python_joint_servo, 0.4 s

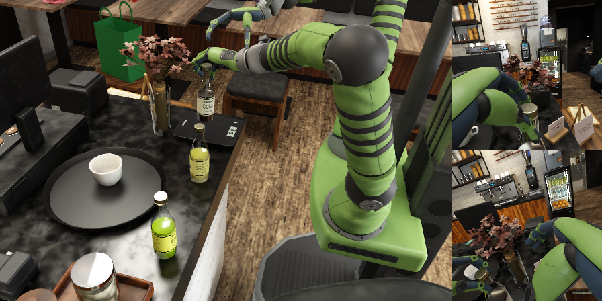R joints -54 -16 -42 126 1 12 22, 529 -153 301, 22 74 -64, 98 -18 13, 118, tips 15 -28 141, 23 110 144, 6 110 144. L joints 5 14 50 128 63 -48 -39, 559 -32 246, 49 -41 -77, -87 -23 -44, 22, tips 15 -23 147, 23 -61 143, 6 -59 144. Torso joints 422. Camera 259 990 772, 17 -77 -61, -97 -25 4
right.servo_j([-0.951, -0.281, -0.731, 2.204, 0.017, 0.202, 0.389])
right.gripper.move(0.118)
right.move_thumb(0.015, -0.028, 0.141)
right.move_index(0.023, 0.110, 0.144)
right.move_middle(0.006, 0.110, 0.144)
left.servo_j([0.088, 0.250, 0.873, 2.242, 1.100, -0.834, -0.675])
left.gripper.move(0.022)
left.move_thumb(0.015, -0.023, 0.147)
left.move_index(0.023, -0.061, 0.143)
left.move_middle(0.006, -0.059, 0.144)
torso.move(0.422)

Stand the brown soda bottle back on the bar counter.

left.servo_j([0.169, 0.156, 0.778, 2.261, 1.146, -0.902, -0.632])
left.gripper.move(0.007)
left.move_thumb(0.017, -0.047, 0.145)
left.move_index(0.022, -0.049, 0.138)
left.move_middle(0.005, -0.047, 0.139)
